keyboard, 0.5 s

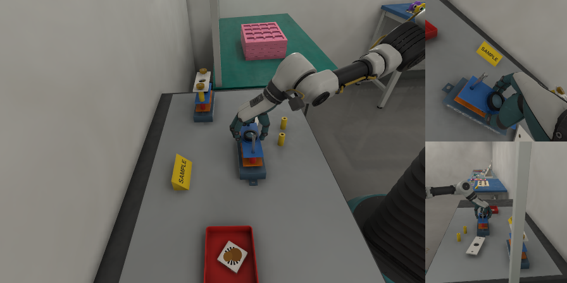R 82 453 509, 0 100 0, -100 0 1, 51, tips 16 14 124, 24 80 125, 7 80 125, -10 43 56, -22 42 51. Base. Camera 538, -5 67 74, 100 7 0

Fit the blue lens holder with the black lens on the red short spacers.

> f1 s1 z11 thumb 0 -22 2 index 1 15 1 middle 0 15 2 ring 0 -1 2
